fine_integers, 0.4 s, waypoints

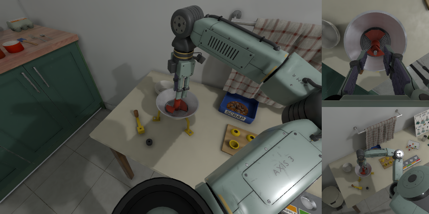R 661 -58 194, 0 0 -100, -93 -36 0, 39. Base. Camera 235 2 556, 68 2 -73, 3 -100 0
66099,-5820,19446,-25892,17743,-18,3903,0,0,0

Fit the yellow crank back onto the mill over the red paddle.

63749,-38,21243,-28585,12796,452,4274,-5,0,0
